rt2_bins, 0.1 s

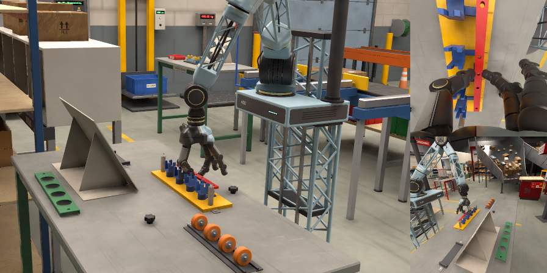R 505 173 59, -4 0 -100, -100 -3 4, 12, tips 0 -19 175, 30 95 176, 0 16 178, -30 95 176. Base. Camera 1297 1668 645, -47 -85 -26, -88 47 3

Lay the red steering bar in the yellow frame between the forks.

0 128 128 126 128 128 128 255 128 128 128 128 128 128 128 128 128 128 128 128 128 128 128
